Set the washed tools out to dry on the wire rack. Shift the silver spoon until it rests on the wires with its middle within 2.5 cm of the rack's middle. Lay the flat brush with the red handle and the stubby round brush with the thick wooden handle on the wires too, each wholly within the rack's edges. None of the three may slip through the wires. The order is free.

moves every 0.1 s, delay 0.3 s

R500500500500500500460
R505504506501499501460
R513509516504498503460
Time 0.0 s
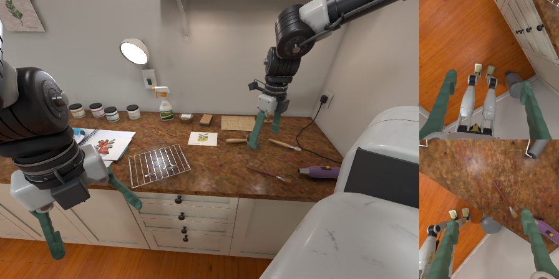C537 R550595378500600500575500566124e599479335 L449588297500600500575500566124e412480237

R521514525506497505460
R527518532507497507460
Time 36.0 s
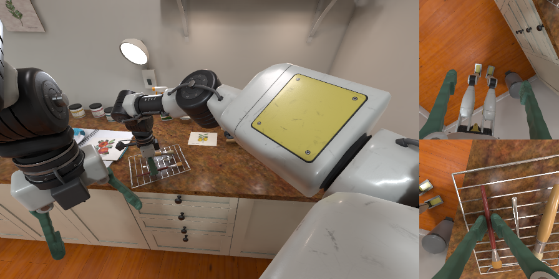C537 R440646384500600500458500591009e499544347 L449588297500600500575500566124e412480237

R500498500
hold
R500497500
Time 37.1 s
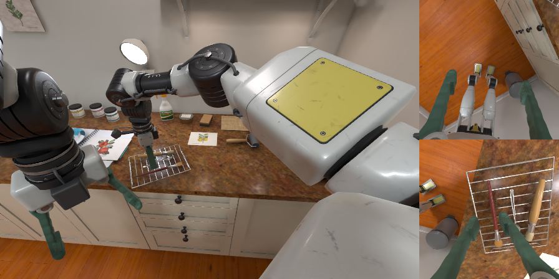C537 R443628382500600501458499591040e506532351 L449588297500600500575500566124e412480237

R509486492
R503496497
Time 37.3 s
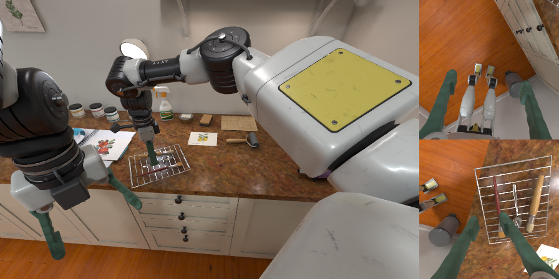C537 R447620379500600501458499591040e512524354 L449588297500600500575500566124e412480237

hold
hold
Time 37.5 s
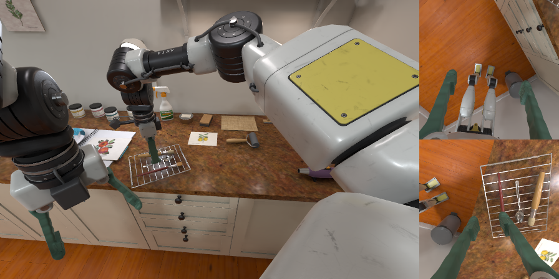C537 R449616376500600501458499591040e516518355 L449588297500600500575500566124e412480237

hold
hold
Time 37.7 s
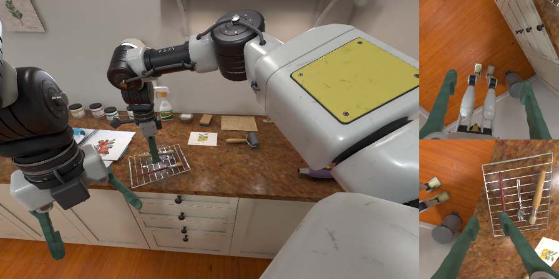C537 R450615376500600500459500591040e517518355 L449588297500600500575500566124e412480237

hold
hold
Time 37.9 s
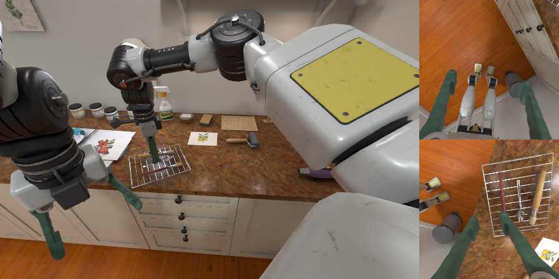C537 R450615376500600500458500591040e517518355 L449588297500600500575500566124e412479237

hold
hold
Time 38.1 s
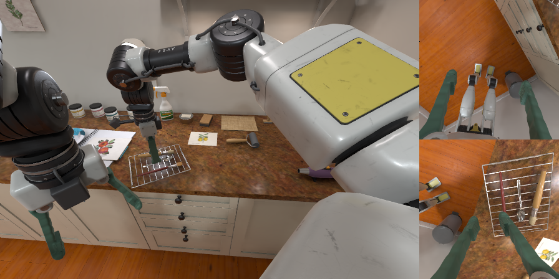C537 R450615376500600500458500591040e517518355 L449588297500600500575500566124e412480237

hold
hold
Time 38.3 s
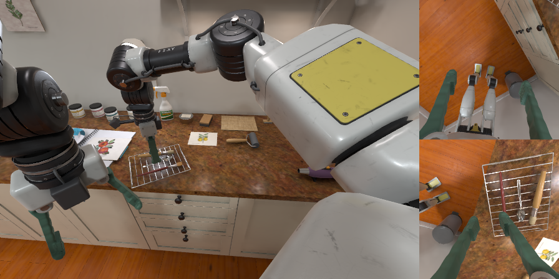C537 R450615376500600500458500591040e517518355 L449588297500600500575500566124e412480237

hold
hold
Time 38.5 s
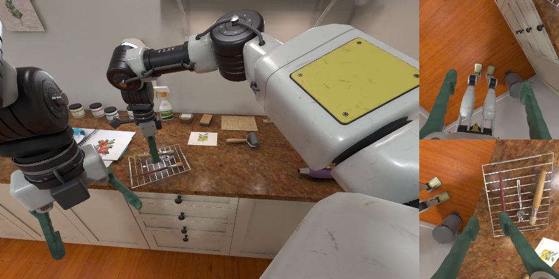C537 R450615376500600500458500591040e517518355 L449588297500600500575500566124e412479237

hold
hold
